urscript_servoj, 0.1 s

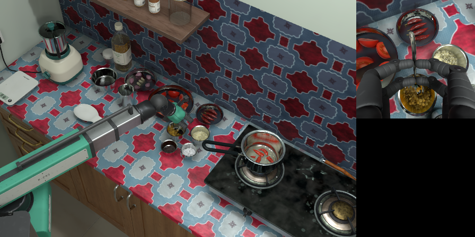R joints 63 89 89 0 -56 91, 412 -710 868, 26 -50 -83, -90 -44 -2, 1, tips 19 -10 130, 18 7 129, -18 8 130, -18 -8 130. Torso joints 742. Camera -875 -470 2481, 62 -10 -78, -16 -99 0
servoj([1.1007, 0.089, 0.089, 0.0033, -0.9750, 1.5944])
rq_move(253)
set_thumb([0.019, -0.010, 0.130])
set_index([0.018, 0.007, 0.129])
set_middle([-0.018, 0.008, 0.130])
set_ring([-0.018, -0.008, 0.130])
set_torso([0.742])

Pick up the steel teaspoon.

servoj([1.1012, 0.076, 0.076, 0.0048, -0.8614, 1.5932])
rq_move(255)
set_thumb([0.019, -0.007, 0.127])
set_index([0.018, 0.005, 0.129])
set_middle([-0.018, 0.006, 0.129])
set_ring([-0.018, -0.004, 0.128])
